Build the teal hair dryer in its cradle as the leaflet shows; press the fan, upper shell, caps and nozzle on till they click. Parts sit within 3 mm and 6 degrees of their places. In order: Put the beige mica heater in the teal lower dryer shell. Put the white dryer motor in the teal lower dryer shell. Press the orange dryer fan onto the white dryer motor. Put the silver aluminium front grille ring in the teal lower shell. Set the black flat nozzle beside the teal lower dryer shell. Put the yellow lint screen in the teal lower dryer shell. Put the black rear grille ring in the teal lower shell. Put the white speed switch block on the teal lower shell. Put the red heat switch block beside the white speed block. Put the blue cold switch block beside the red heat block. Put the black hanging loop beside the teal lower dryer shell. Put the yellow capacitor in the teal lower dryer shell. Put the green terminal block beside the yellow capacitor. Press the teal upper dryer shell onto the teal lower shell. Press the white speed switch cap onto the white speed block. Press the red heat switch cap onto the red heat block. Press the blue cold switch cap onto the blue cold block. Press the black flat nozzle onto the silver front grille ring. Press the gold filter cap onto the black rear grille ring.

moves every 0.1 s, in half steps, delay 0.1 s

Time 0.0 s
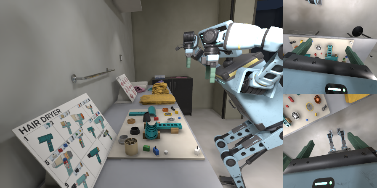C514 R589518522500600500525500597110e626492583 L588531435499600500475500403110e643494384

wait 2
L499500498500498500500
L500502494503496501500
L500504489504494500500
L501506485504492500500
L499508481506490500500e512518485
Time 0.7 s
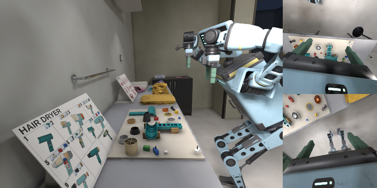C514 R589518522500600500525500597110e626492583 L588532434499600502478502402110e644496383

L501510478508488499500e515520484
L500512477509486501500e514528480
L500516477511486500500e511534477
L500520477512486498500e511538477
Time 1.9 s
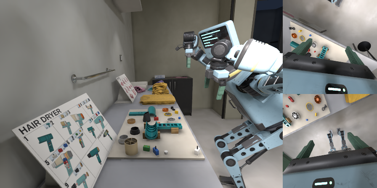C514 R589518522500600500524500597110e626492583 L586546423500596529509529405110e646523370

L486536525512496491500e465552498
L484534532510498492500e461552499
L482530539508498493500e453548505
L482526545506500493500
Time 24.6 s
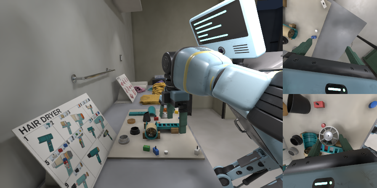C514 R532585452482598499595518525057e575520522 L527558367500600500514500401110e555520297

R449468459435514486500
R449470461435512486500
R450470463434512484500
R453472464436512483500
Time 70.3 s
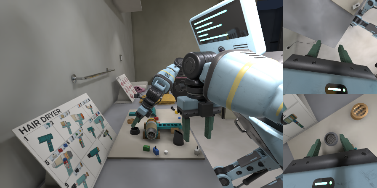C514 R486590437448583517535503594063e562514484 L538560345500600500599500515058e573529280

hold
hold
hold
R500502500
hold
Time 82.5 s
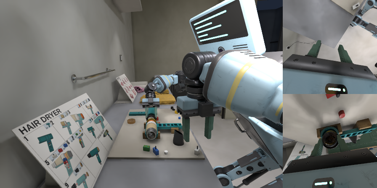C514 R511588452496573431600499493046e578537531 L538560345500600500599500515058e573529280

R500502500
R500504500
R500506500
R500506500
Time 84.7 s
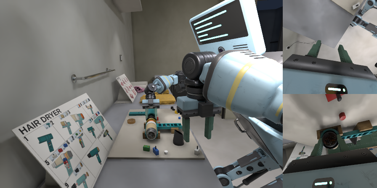C514 R511589452496573431600499493046e577537531 L538560345500600500599500515058e573529280

hold
hold
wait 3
R499500498501500502500
R499502496503498501500
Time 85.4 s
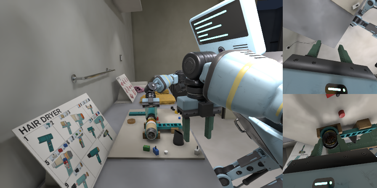C514 R511588452496573431600499493046e578536531 L538560345500600500599500515058e573529280

R499500498503498501500
R500500500
hold
hold
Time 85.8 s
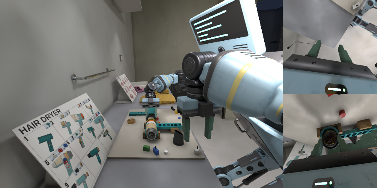C514 R511588451496573432600500494046e577536530 L538560345500600500599500515058e573529280

R500502500
R500504500
R500506500
R500506500
R500506500
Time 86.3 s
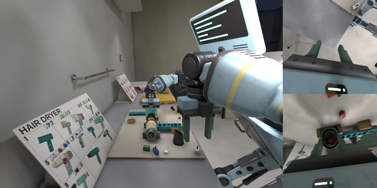C514 R511588452496573432600500494046e577536530 L538560345500600500599500515058e573529280

R500506500
hold
hold
hold
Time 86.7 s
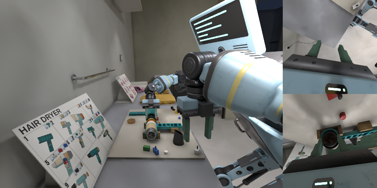C514 R511590452496573432600500494046e577537530 L538560345500600500599500515058e573529280

R500506500
R500512500
R500512500
R498508501
R500506500
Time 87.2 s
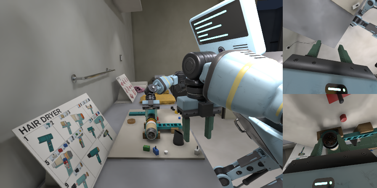C514 R511591452496573432600500494046e577538530 L538560345500600500599500515058e573529280

R500502500
R500500500
hold
R500500500500500500512
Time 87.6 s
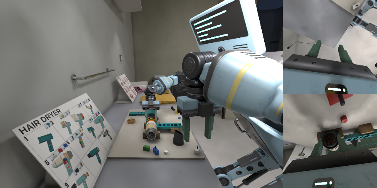C514 R511592452496573432600500494046e577538530 L538560345500600500599500515058e573529280

hold
hold
hold
hold
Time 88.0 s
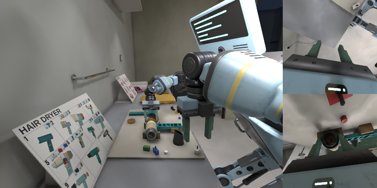C514 R511592452496573432600500494058e577538530 L538560345500600500599500515058e573529280

hold
hold
R500488500 L505508513500494500488
R500474500 L512516527500486500500
R507456506502500499500 L521530550500474500500
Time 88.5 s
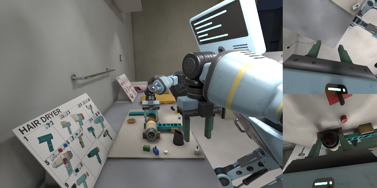C514 R511591452496573432600500494058e577538530 L539560346500600500599500517057e572529281

R514444516508502499500 L528542569500464500500
R531438533516502498500 L535552583500456500500
R548438548522504496500e541430523 L540558590500452500500
R562444564530506493500 L538560592500452500500
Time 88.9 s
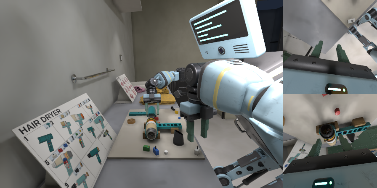C514 R515580455496578437600499493058e581530533 L545569360500600500591500541046e564527286

R573450575534506494500 L537564589502454499500e433482572
R577460580537506495500 L533564577503458501500e441486571
R580464583538506494500e557484534 L526558565503466501500
R582468585540506494500e551516539 L519544544502476499500
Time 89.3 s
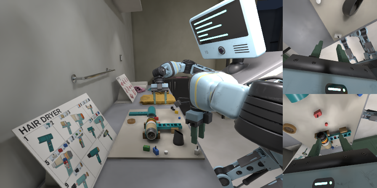C514 R530569471497591458599498488058e594516539 L553583379499600500573501569046e550523302

R581476587540506494500e546530538 L509530524500486500500
R577482580538508494500e545514528 L503514509
R569488572535506496500 L501504502
R552492553526504497500
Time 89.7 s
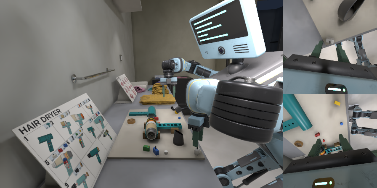C514 R547564489498599486598499482058e605520547 L555590385499600500564500577046e544523310

R534496534518502496500
R515500518
R505500507502500499500
hold
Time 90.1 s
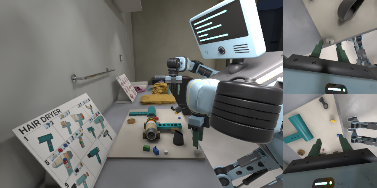C514 R555563497500600500598500480058e611519550 L555590385499600500564500577046e544523309

hold
L500510500
L500520500
L500532500
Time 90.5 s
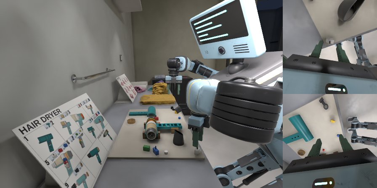C514 R556562497500600500598500480058e611519550 L555591385499600500564500577046e544524309

L500538500503498501500
L500532500
L500522500500500500500
hold
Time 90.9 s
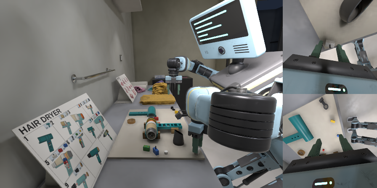C514 R556563497500600500598500480058e611519550 L555598385499600501563500577046e543528310

hold
L500500500
L500500500500500500479
hold
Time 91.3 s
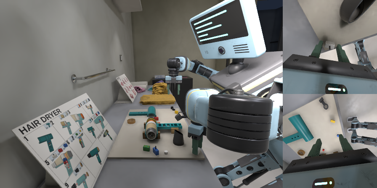C514 R556563497500600500598500480058e611519550 L555599385499600501564500577046e542529310

hold
hold
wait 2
L499488503500498500500
L496472508500496500500
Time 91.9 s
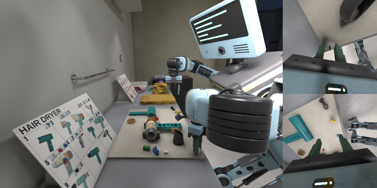C514 R556563497500600500598500480058e611519550 L555599385499600501564500577029e542529310

L490454525500492500500
L480440544499486498500
L470436569497476497500e480450567
L462442589497470497500
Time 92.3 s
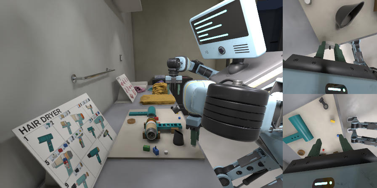C514 R556562497500600500598500480058e611519550 L553590390499600501558500581029e541524315

L457460603497464497500
L454480611499462496500
L451496614497462499500
L450506612497460499500
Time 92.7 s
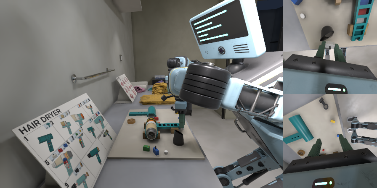C514 R556563497500600500598500480058e611519550 L544581412502600498536501593029e536517336

L458516599497464499500e494506598
L467524578497472499500e499510584
L478524549500482500500
L486520525500490500500
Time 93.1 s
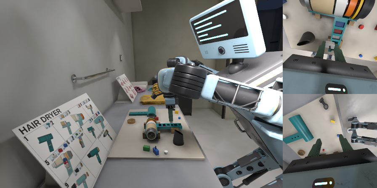C514 R556563497500600500598500480058e611520550 L535583433504600496511503599029e534518359

R499500498 L493512509
hold
hold
hold
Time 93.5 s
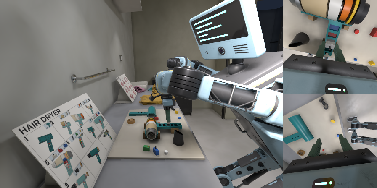C514 R555563497500600500598500480058e611520550 L533586437505600497506503600029e534520362

hold
L502506499501502502500
L503512501
L500514500
L498512501
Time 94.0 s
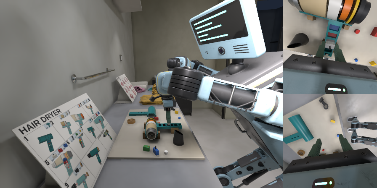C514 R556563497500600500598500480058e611520550 L534588437504600497507503600029e534520362

L498510501
L499506503
L497504503
L496502506
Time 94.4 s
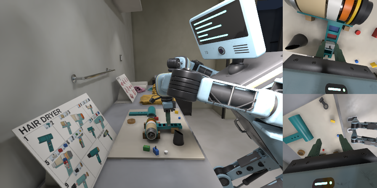C514 R555563497500600500598500480058e611520550 L533589437504600497507503600029e534522363

hold
L497500503
L497502503
L497504503
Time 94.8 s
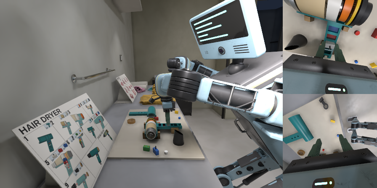C514 R556563497500600500598500480058e611520550 L533590438504600496507503600029e534522364

L500506500
L501506497
hold
hold
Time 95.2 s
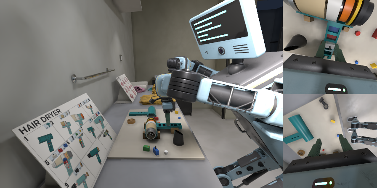C514 R555563497500600500598500480058e611520550 L533591437504600497507503600029e533522363

hold
L502504499502500506500
L502508499505500509500
L502508499505500509500
L502508499504500505500
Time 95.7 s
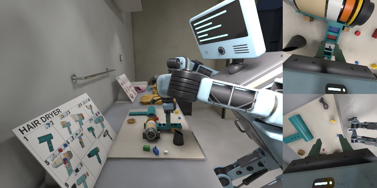C514 R555563497500600500598500480058e611520550 L533591437500600499507501600029e533522362

hold
hold
hold
L500500500500500500512
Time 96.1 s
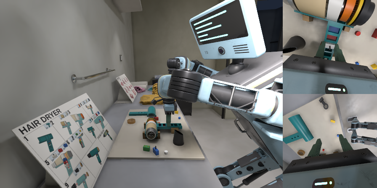C514 R555563497500600500598500480058e611520550 L533593437498600500507500600029e533522361

hold
hold
hold
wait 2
R489506493500498500488 L499488498
